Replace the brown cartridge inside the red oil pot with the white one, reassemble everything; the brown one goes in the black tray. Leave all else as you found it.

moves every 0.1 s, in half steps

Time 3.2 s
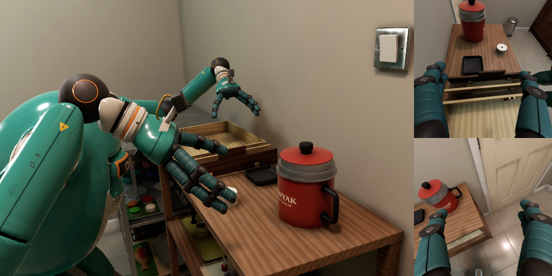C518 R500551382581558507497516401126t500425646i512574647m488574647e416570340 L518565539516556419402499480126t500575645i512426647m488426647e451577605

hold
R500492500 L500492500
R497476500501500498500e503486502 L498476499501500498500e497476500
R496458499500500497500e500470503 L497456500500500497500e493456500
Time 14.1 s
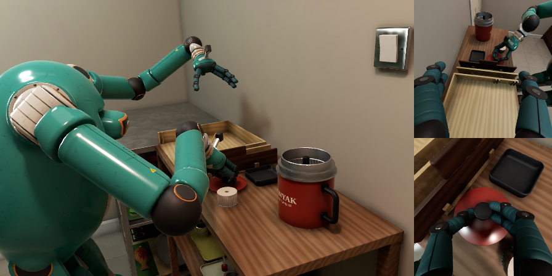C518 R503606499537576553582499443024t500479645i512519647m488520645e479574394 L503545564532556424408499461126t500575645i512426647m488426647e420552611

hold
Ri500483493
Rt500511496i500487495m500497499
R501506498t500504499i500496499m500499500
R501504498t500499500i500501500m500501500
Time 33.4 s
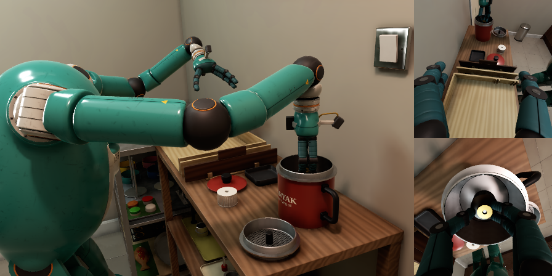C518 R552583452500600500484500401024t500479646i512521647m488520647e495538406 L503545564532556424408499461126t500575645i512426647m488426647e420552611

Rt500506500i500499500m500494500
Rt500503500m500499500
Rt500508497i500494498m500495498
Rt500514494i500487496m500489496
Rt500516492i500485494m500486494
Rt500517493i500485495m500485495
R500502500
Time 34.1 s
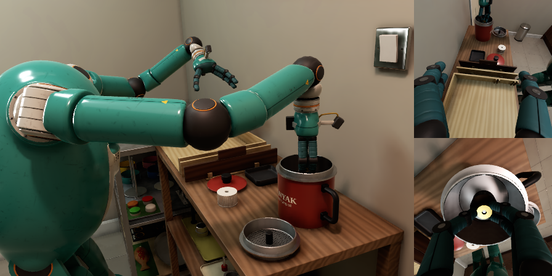C518 R552583452500600500484500401018t500483645i512518646m488517646e495538406 L503545564532556424408499461126t500575645i512426647m488426647e420552611

R500502500500476500500t500517493m500486495
R498502499500432500500i500485495
R498502499500400500500t500518492m500485494
R498502499500390500500
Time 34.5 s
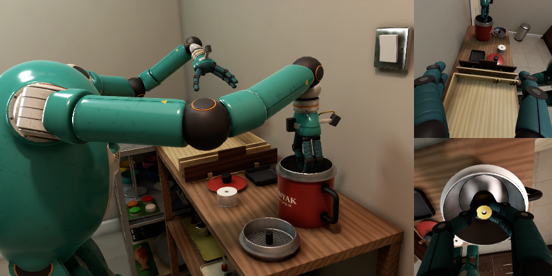C518 R552583452500600500527500404018t500482645i512518646m488517646e494537405 L503545564532556424408499461126t500575645i512426647m488426647e420552611

R498502499500388500500t500519492e501490496
R498502499499388502500
R498502499499388502500
R498502499502388501500
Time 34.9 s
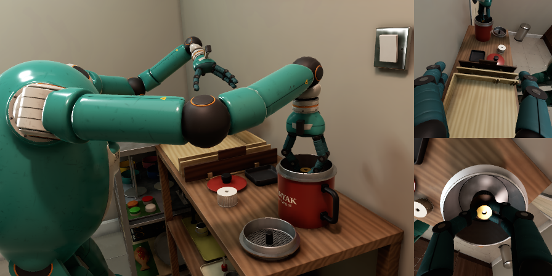C518 R552583451500600500590500456017t500483645i512518646m488517646e494536405 L503545564532556424408499461126t500575645i512426647m488426647e420552611

R498502499502388501500
R500502497500388500500
R501500498499388502500e501490498
R501502498499388502500
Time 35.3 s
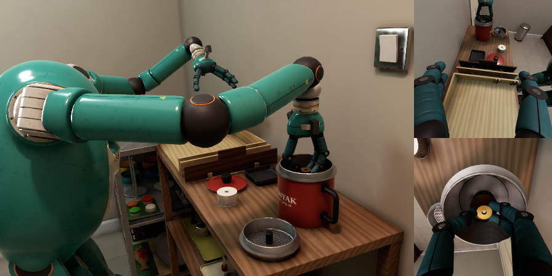C518 R552583451500600500593500537018t500483645i512518646m488517646e494535404 L503545564532556424408499461126t500575645i512426647m488426647e420552611

R501502498500388500500
R501500498500388500500
R501500498500390500500
R501502498500390500500
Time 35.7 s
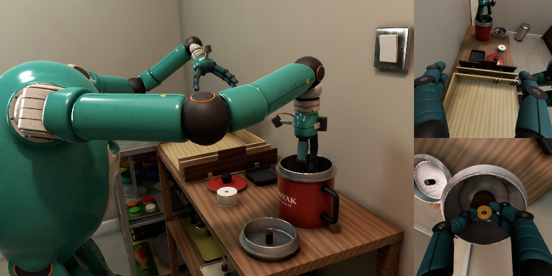C518 R552583451500600500535500594018t500483645i512518647m488517646e494534404 L503545564532556424408499461126t500575645i512426647m488426647e420552611

R501502498500388500500e499490502
R503500500497388500500
R502500501497388500500
R502502501500388500500
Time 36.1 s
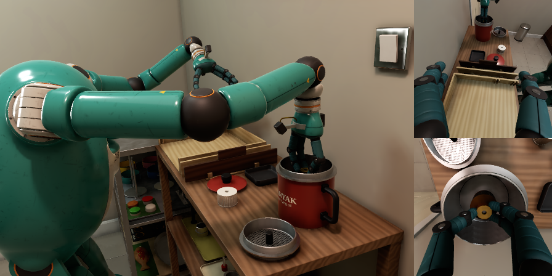C518 R553583451500600500454500589018t500483645i512518647m488517646e494533405 L503545564532556424408499461126t500575645i512426647m488426647e420552610

R502500501500388500500
R500500503500388500500
R500500503500388500500
R500500503500388500500e502492501
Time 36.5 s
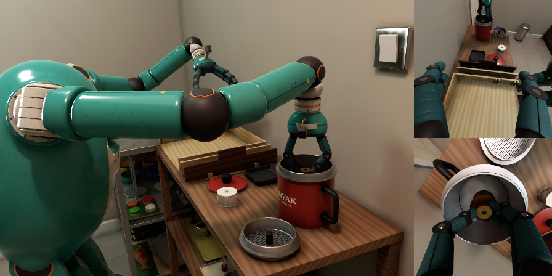C518 R553583451500600500403500526018t500483645i512518647m488517646e494533405 L503545564532556424408499461126t500575645i512426647m488426647e420552610

R500500503500414500500
R502500501500458500500
hold
hold
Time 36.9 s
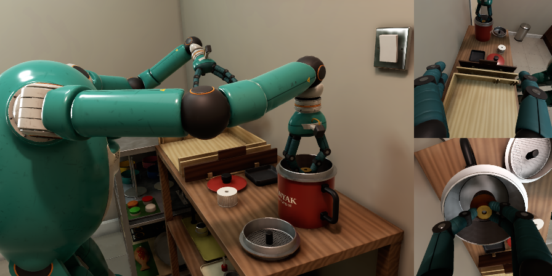C518 R553583451500600500401500486018t500483645i512518647m488517646e495532405 L503545564532556424408499461126t500575645i512426647m488426647e420552611

hold
Rt500510497i500492498m500492498
R500500500t500501500i500499500m500499500
R500498500t500499500i500501500m500501500
R500498500500508500500t500498500i500503500m500503500
R500500500500546500500t500497499i500504499m500504499
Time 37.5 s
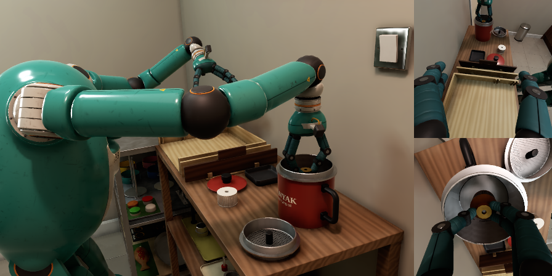C518 R553583451500600500401500489022t500480646i512520647m488519647e495532405 L503545564532556424408499461126t500575645i512426647m488426647e420552611

R500500497500588500500t500497499
R500500497500606500500i500503500
R498500499500610500500t500498500e500498497
R498500499500612500500i500501500m500501500
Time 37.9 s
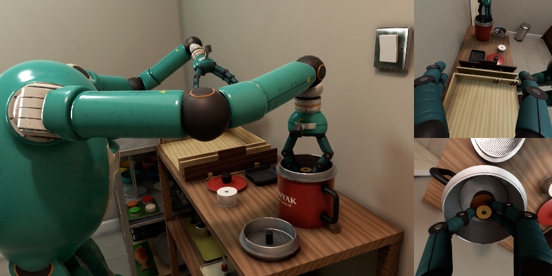C518 R553583451500600500418500558028t500477645i512523647m488522646e494532405 L503545564532556424408499461126t500575645i512426647m488426647e420552611

R498498499498612499500
R498500499500612500500
R498502499500612500500t500499500
R498500499500612500500
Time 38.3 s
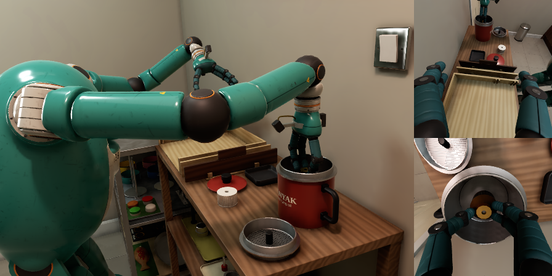C518 R552583451500600500488500599029t500477645i512523646m488522646e494533404 L503545564532556424408499461126t500575645i512426647m488426647e420552611

R497500500500612500500e500500497
R499502502500612500500
R499500502501612498500
R499500502501612498500
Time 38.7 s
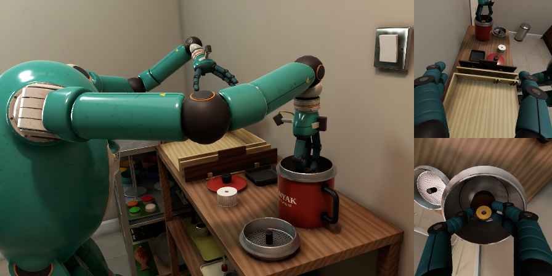C518 R552583451500600500566500575030t500476645i512523646m488522646e494534404 L503545564532556424408499461126t500575645i512426647m488426647e420552611

R499500502500612500500
R499500502500610500500e502498501
R499500502500610500500
R500500503500612500500
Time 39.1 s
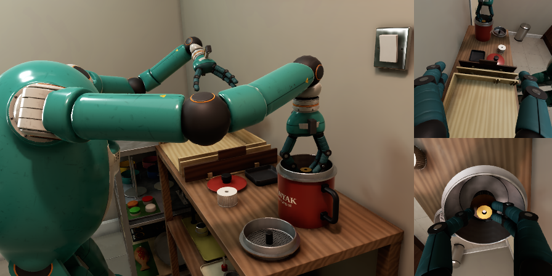C518 R552583451500600500600500502030t500476645i512523646m488522646e494535404 L503545564532556424408499461126t500575645i512426647m488426647e420552611

R500500503500612500500
R500500503500612500500
R502500501501612498500e500502500
R502502501501612498500
